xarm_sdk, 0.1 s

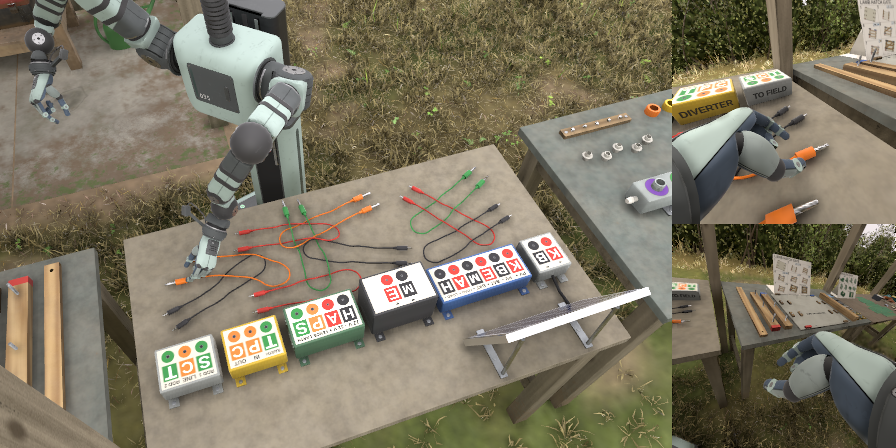R 351 -370 253, 6 54 -84, 99 -11 0, 14, tips 12 21 105, 13 58 105, 5 36 63, -9 34 56. L 530 120 45, 46 -53 -72, -76 -65 0, 20, tips 12 -17 104, 13 -62 105, 6 -37 63, -9 -34 56. Base. Camera 993 780 1238, -53 -25 -81, -43 90 0
right.set_servo_cartesian([350.7, -370.1, 252.7, -179.8, -32.7, 83.3])
right.set_gripper_position(143)
right.move_thumb(12.3, 20.8, 104.7)
right.move_index(13.2, 57.5, 105.3)
right.move_middle(5.0, 36.5, 62.7)
right.move_ring(-8.6, 33.6, 55.8)
left.set_servo_cartesian([529.7, 120.0, 44.6, -179.8, -44.3, -49.3])
left.set_gripper_position(211)
left.move_thumb(12.3, -16.8, 104.1)
left.move_index(13.0, -62.2, 105.0)
left.move_middle(5.5, -36.5, 62.7)
left.move_ring(-8.7, -33.8, 55.9)
base.move(0.0, 0.0, 0.0)

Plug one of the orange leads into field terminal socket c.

right.set_servo_cartesian([350.7, -370.1, 252.7, -179.7, -32.7, 83.3])
right.set_gripper_position(146)
right.move_thumb(12.1, 20.8, 104.7)
right.move_index(13.0, 57.9, 105.3)
right.move_middle(5.0, 36.4, 63.2)
right.move_ring(-8.6, 34.3, 55.3)
left.set_servo_cartesian([532.5, 117.9, 40.9, -179.8, -44.4, -49.3])
left.set_gripper_position(218)
left.move_thumb(12.5, -16.2, 104.2)
left.move_index(13.0, -62.5, 105.0)
left.move_ring(-8.7, -33.8, 56.0)
base.move(-0.1, 0.1, 0.0)
